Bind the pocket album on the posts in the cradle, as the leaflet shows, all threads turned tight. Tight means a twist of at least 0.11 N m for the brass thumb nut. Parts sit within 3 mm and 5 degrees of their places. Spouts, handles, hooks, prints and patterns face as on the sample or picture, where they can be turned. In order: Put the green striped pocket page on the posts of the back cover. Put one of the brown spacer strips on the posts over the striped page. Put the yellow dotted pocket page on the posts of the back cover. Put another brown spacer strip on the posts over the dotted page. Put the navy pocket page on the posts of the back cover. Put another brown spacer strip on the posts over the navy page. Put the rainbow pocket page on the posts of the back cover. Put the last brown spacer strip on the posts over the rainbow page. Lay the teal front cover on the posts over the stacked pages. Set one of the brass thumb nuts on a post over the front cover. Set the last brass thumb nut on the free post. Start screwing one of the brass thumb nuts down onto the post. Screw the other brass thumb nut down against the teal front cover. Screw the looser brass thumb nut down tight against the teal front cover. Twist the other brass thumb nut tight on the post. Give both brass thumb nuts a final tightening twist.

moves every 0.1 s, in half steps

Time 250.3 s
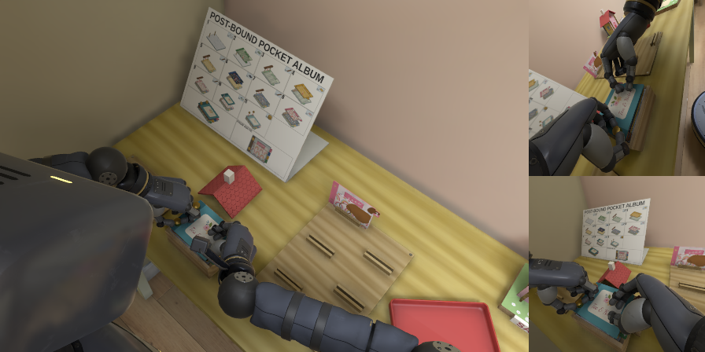C553 R475701364441571539555499584008t515535624i523558626m506559625r490540566l479539560e560659288 L455706377500600501400500497003t523467605i518441608m507456564r490459557l478459552e357648353

L501514497499564503500
L501514497498562501500t496480488m500500499r500498499
Rm500501501 L501514496498550501500
L499514498498526501500
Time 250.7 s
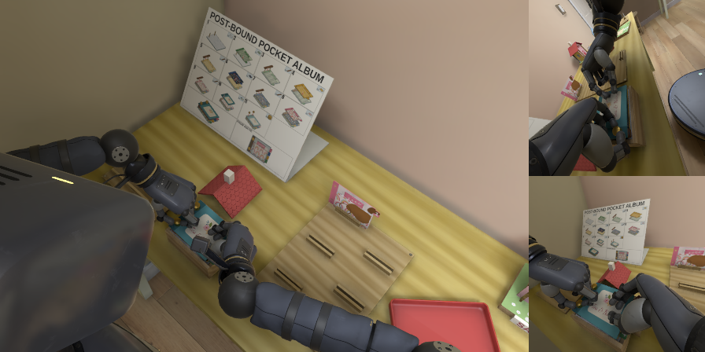C553 R475700364441571540555499584008t515535624i523558626m506559626r490540566l479539560e560659288 L456706377500600501407499537003t524467605i518441608m507455563r490457556l478458551e363648358

hold
hold
L499510498501502502500t495485492i504517489
L499506498t498495498i501506497
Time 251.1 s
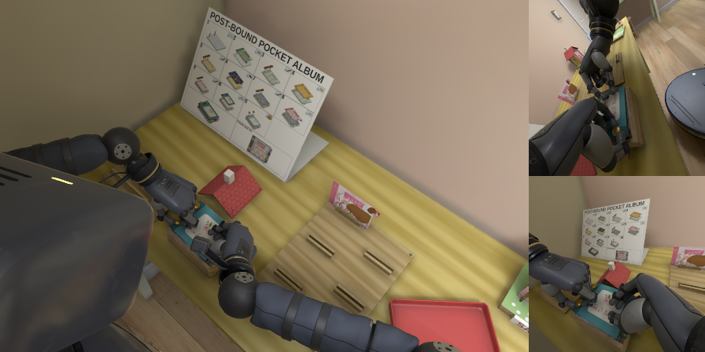C553 R475700364441571540555499584008t515535624i523558626m506558625r490540566l479539560e560659288 L456706377500600501408500540003t524466605i518441608m507455562r490457556l478458551e364649359

L500504500t500501500i500499500
L500500500500496500500t501503500i500498500
L498498501500466500500t501504501i500496500
L498500501500432500500t500505501i499495500
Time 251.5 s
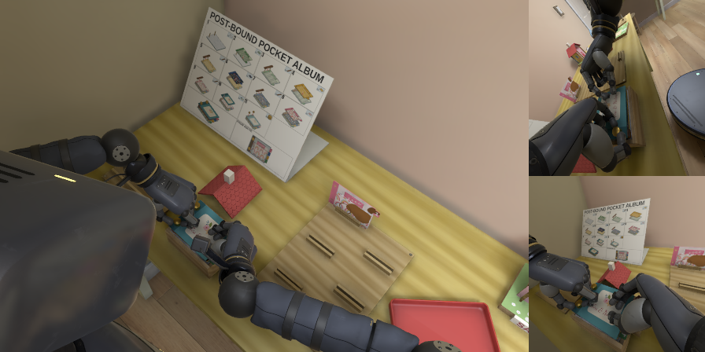C553 R475700364441571539555499584008t515535624i523558626m506558625r490540566l479539560e560659288 L456706377499600501407499536006t525468605i518439608m507455562r490457556l478458551e362648357

L498500501500416500500t496504501i499494500m500501505r500502504l500501501
Rm500502501 L498500501500414500500t494503500i499495500m500501506l501502505e473514461
L500500500500414500500t494501500m500499507r500502507l500501504
L500500500500418500500i500499500m500500506r500500504l500501503
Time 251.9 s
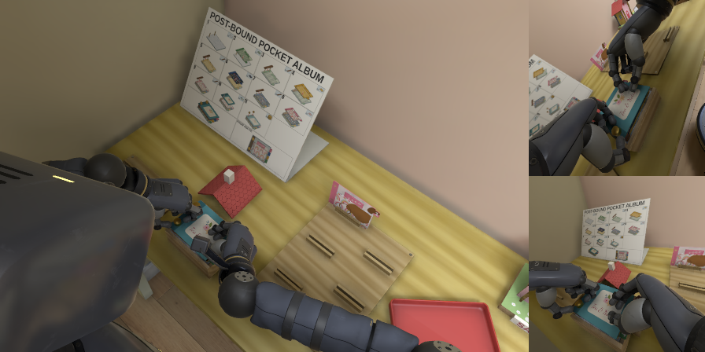C553 R475701364441571539555499584008t515535624i523558626m506558625r490540566l479539560e560659288 L455706377499600499405499469013t520473606i517433608m507456568r490459560l479460555e356650350

L501498502500446500500t498500500m499500505r500500502l500500502
Lm499501504r500500502
Lt499500500r500500502l500500502
hold
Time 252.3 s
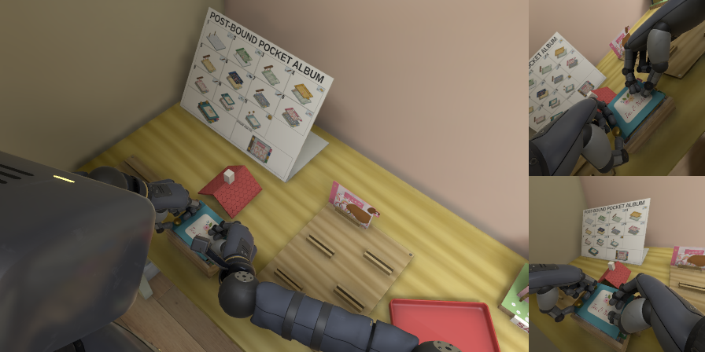C553 R475701364441571539555499584008t515535624i523558626m506558625r490540566l479539560e560659288 L455705377499600499415499447013t518473606i517433608m506456573r490459564l478460557e357654346

Lt500496500i501504500r500501503l501501503
L500504500502500499500t500495500i501505500r500501502
L498506501i500505500
Rm500502502 Li500505500
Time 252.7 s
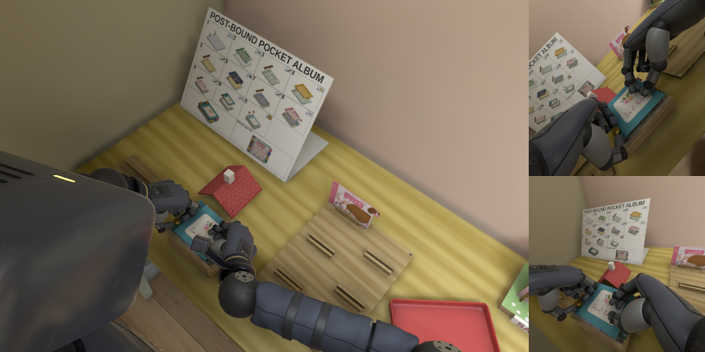C553 R475701364441571539555499584008t515535624i523558626m506558625r490540566l479539560e560659288 L455706377500600500415500447007t518469606i518437608m506456574r490460566l479461560e356655346

L501504502500502500500i500505500
L501510502500508500500t500504500i501505500
L500514500500518500500i500503500
L497514499498536501500t500492497i501506497m500500499r500500499l500499499
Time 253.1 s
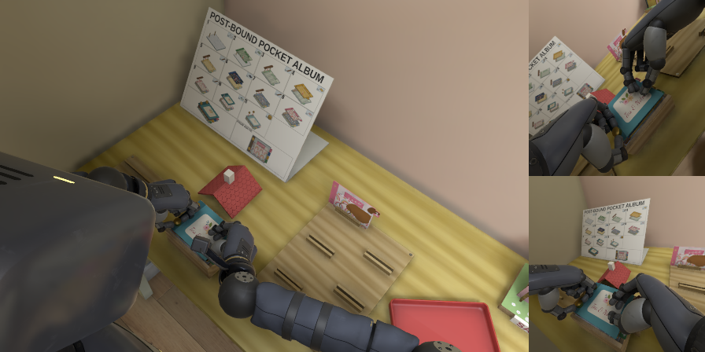C553 R475700364441571539555499584008t515535624i523558626m507558626r490540566l479539560e560659288 L456706377501600501412501453007t518471606i518441607m506456574r490460566l479461560e356653347

Rm499502501 L497514499499552503500t502482493i503513492m501500497r500500497l500500497
L497514499499560503500t502477489i504518488l501500497
L499512498498562501500m500500497r500500497l501500497
L499512498498562501500i504520488m500500497r500500497l501499497
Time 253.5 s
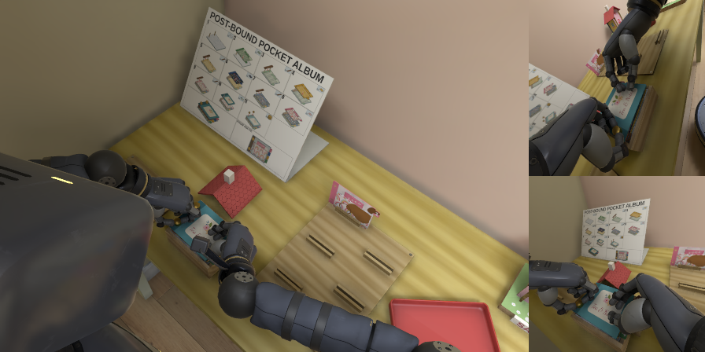C553 R475700364441571540555499584008t515535624i523558626m506559625r490540566l479539560e560659288 L455706377500600501401501486003t521467606i518441607m507456571r490460563l479461557e356647354

L501514496499562503500m500500497r500500497
L501514496499564503500t497480488m500500497r500500497l500500498
L501514496498560501500m500500497r500500497l500500498
L499514496498538501500
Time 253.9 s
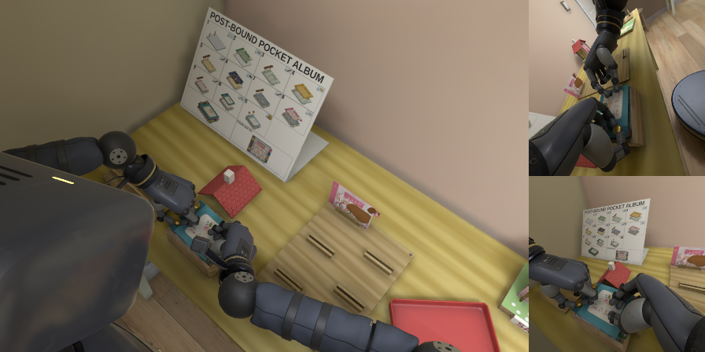C553 R475700364441571540555499584008t515535624i523558626m506559625r490540566l479539560e560659288 L456706378501600501406501535003t524467606i518441607m506456567r490460560l479460554e362647359

L498514494498516501500t495480488m500500497r500499498l500499498
L498514494499506503500
hold
Rm500502501 Lt494480488i505521486m500499498r499499499l500499499
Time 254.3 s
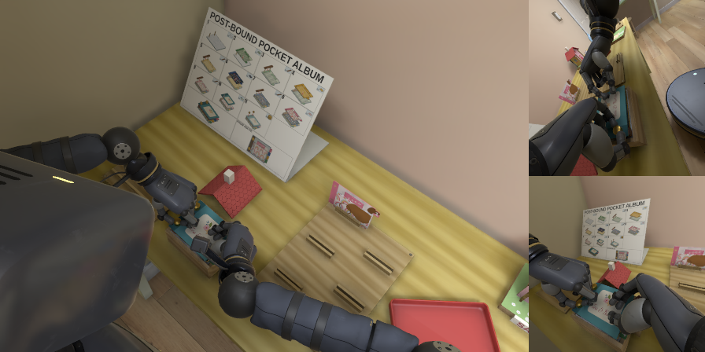C553 R475700364441571539555499584008t515535624i523558626m506559625r490540566l479539560e560659288 L456706377501600500408501540003t524467606i518441608m507456564r491459558l479459552e363647360

hold
Lt495485492i504516490m500499499r500499499
L499512496t498495497i501506497m500500501r501500500
L499508496t500501500i500499500m500501501r501501501l500501501
L499504496t501502500i500498500m500501501r500501501
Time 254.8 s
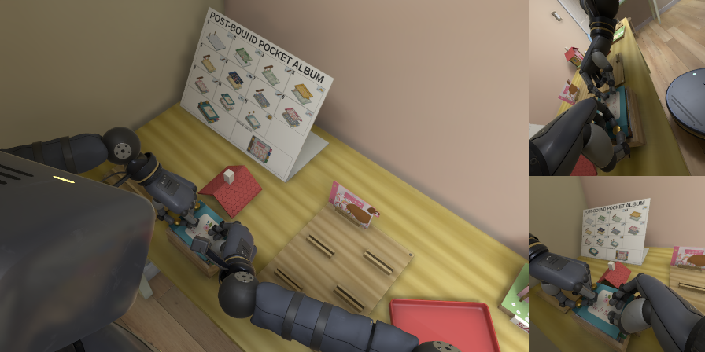C553 R475701364441571539555499584008t515535624i523558626m506559625r490540566l479539560e560659288 L456706377501600500409500540003t524467606i518441607m506455563r491459557l478459551e363647360

L497500497500496500500t501504502i500496501
L497498499500464500500t500505501i499495500
L498500501501432502500t496506500i499494500m500501505r500500502l500500502
Rm500502502 L498500501500418500500t495506500m500500506r499499505l501502503
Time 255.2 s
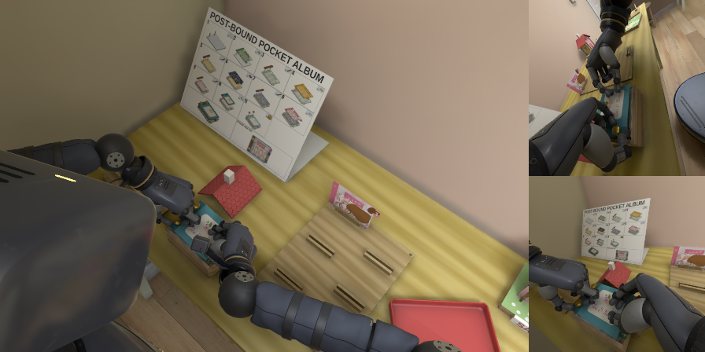C553 R475701364441571539555499584008t515535624i523558626m506558625r490540566l479539560e560659288 L455706377499600500401499516011t524472606i518435607m507457565r491460558l478460553e359646357

L500500500500418500500t493504500m500499507l501501505e474510465
L499502498500416500500t496500500m500500506r500500503
L500502500500418500500r500500502l500500503
L501500502502444499500t499498500m500500503r500500502
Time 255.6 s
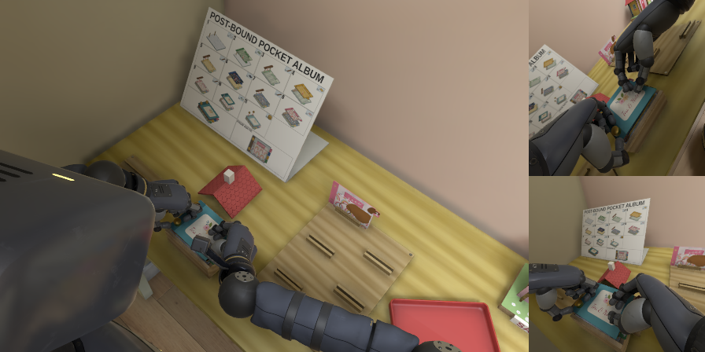C553 R475701364441571539555499584008t515535624i523558626m506558625r490540566l479539560e560659288 L455706377500600500410500456014t518474606i517433607m507457573r490459563l479461557e355650349

Lr500500502l500500502
Lr500500502
hold
Lt500497500i500503500r500501501
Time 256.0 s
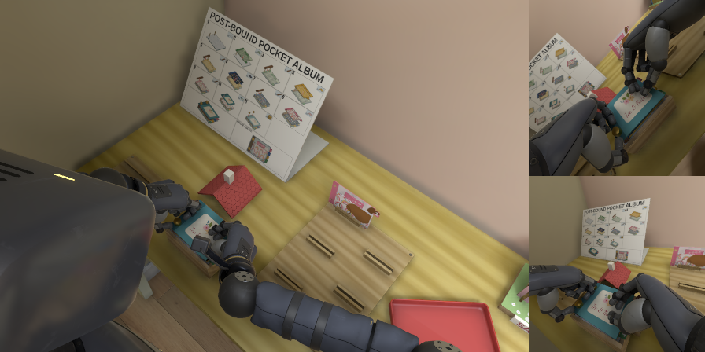C553 R475701364441571539555499584008t515535624i523558626m506558625r490540566l479539560e560659288 L455706377500600501415500448013t517473606i517433607m507456574r490459565l478461559e356652347

Lt500495500i500504500
L499500498497500499500i500505500
Li500505500
L500502500i500505500
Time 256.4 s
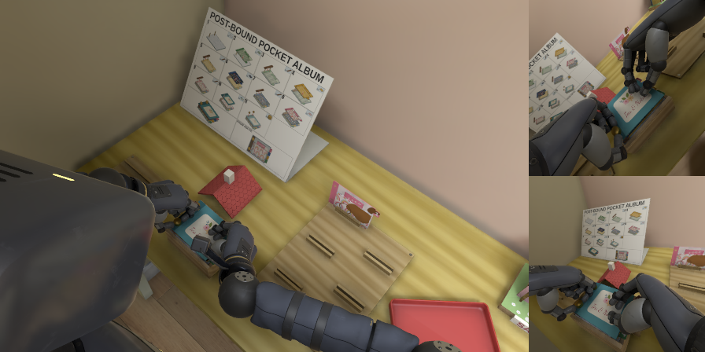C553 R475701364441571539555499584008t515535624i523558626m506558625r490540566l479539560e560659288 L455706377500600500415500448006t517469606i518437608m507456574r490460566l478461559e356652347

L501508502500506500500t500499500i500505500
L501512502500516500500i500499500
Rm499503501 L498512501501534502500t501494497i501506497m500500499r500500499l500500499
L498512501499550503500t502486493i503513493m500500497r500500497l501500497
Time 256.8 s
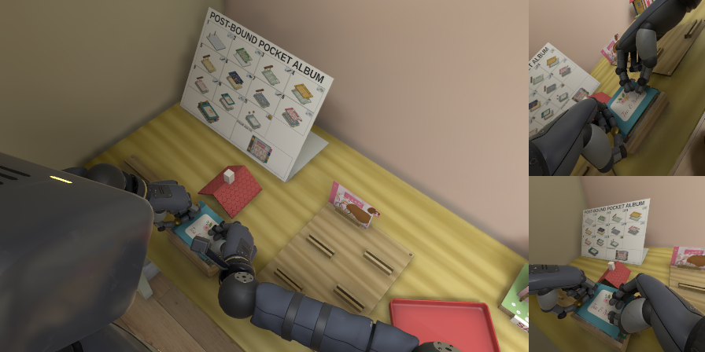C553 R475700364441571539555499584008t515535624i523558626m506559625r490540566l479539560e560659288 L455706377500600500407500464004t518468606i518440606m507456574r490460565l478461559e355650349

L499512503498558501500t502480488i504519488
L500512500498562501500m500500497r500500497
L499510498498562501500t499479488i502520488m500500497r500500497l501500498
Rm500502502 L499510498501562502500m500500497l500500498
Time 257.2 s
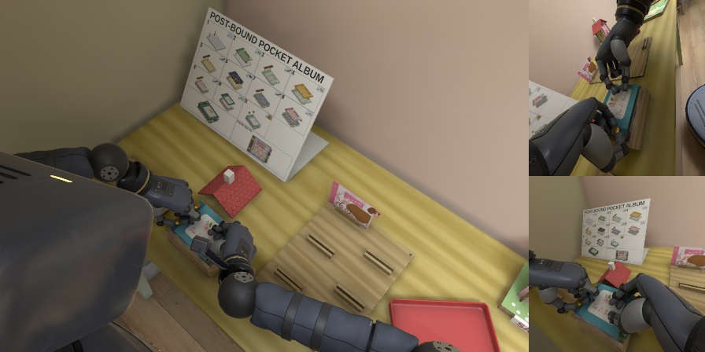C553 R475700364441571539555499584008t515535624i523558626m506559625r490540566l479539560e560659288 L456706377500600500400500501003t522467605i518440607m507456570r490460562l479461556e357644356

L500512500501564502500m500500497r500500497l500500498
Rm500501502 L499512498498560501500m500500497r500500497l500500498
L499512498498540501500
Lt494480487m500500497r500499498l500499498
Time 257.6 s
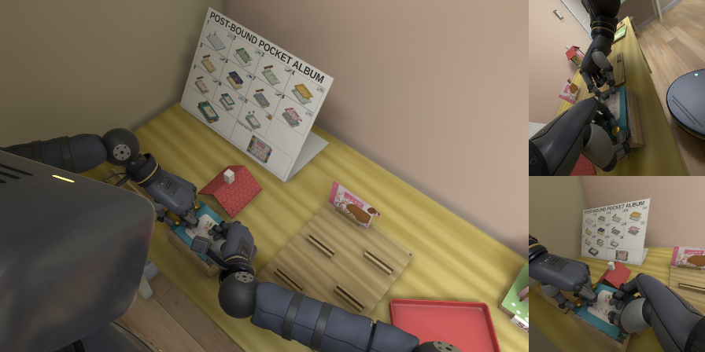C553 R475700364441571540555499583008t515535624i523558626m506558626r490540566l479539560e560659288 L456706377501600500408501540002t525466606i518441607m507456566r490460559l479461553e363645360

Rm500502501
hold
Li504520487m500499498r500499499l500499499
hold
Lt496483491i503517490
L497508499t497494497i501507497m500500501
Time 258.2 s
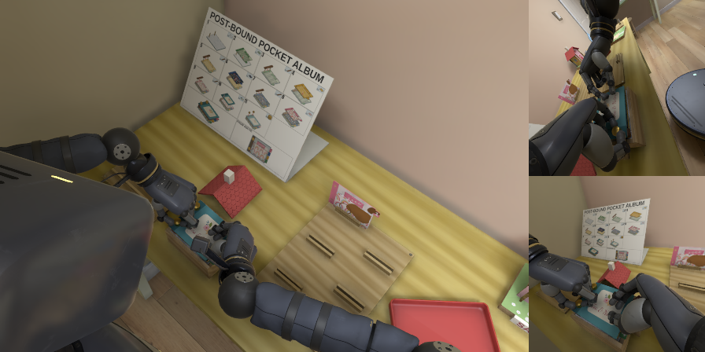C553 R475701364442571539555499583008t515535624i523558626m506558625r490540566l479539560e560659288 L456706377501600500408501540003t525466606i518441607m507455563r490459557l478459552e363645360

L497506499t500501500i499500500m500501501r500501501l500501501
L498502501t500502500i499498500
L498498501501498502500t501504500i500496500
L498498501501470502500t500505500i499495500
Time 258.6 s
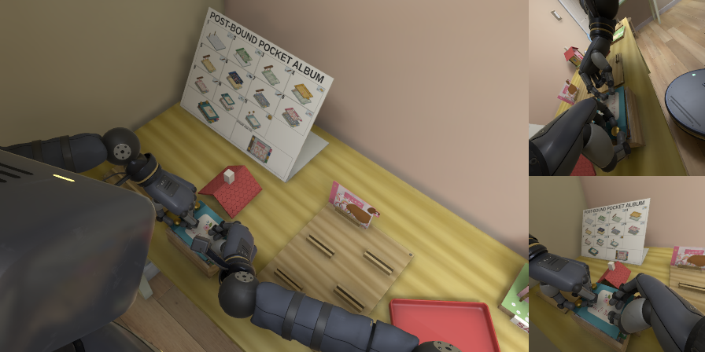C553 R475701364441571539555499584008t515535624i523558626m506558625r490540566l479539560e560659288 L456706377500600500408500540005t525468606i518439607m507456564r491460558l478460552e363645360

L498498501500434500500t497506501i499495500m500501504r500500503l500500502
L498500501500418500500t494504500m500500506r500500504l500500503e462498467
L500498500500418500500t494502500m500500506r500501504l501501503e474524456
Rm499502501 L500500500500416500500t496500500m500500506r500500502l500500502
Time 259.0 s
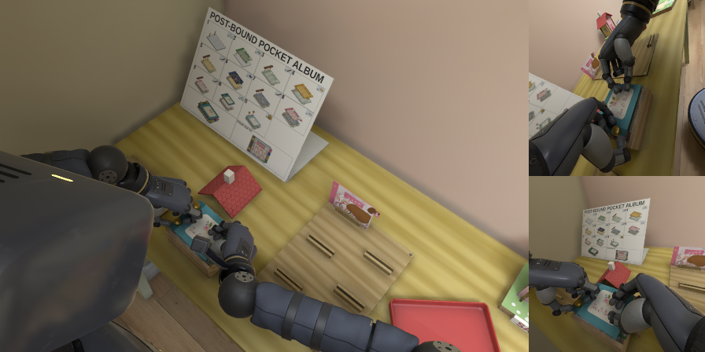C553 R475701364441571539555499583008t515535624i523558626m506558625r490540566l479539560e560659288 L455706377499600500400499494013t521473606i517434607m507457569r491460561l478460555e356646354

L500502500500416500500t498500500r500500502l500500502
L501500502502442499500t498500500m500500503r500500502l500500502
L499500503502474499500t499500500
Rm500502502 Lr499499503l501501503
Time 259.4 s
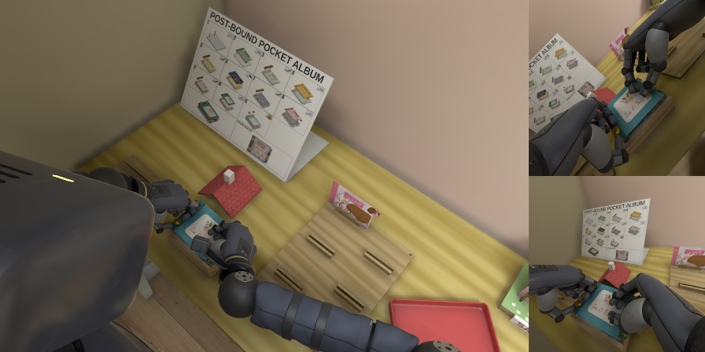C553 R475700364441571539555499584008t515535624i523558626m506559625r490540566l479539560e560659288 L455706377500600500415500447012t518473606i517434607m507457574r491460564l478461557e356652347

hold
Lt500498500i500502500
Lt500495500i501505500
L500502500
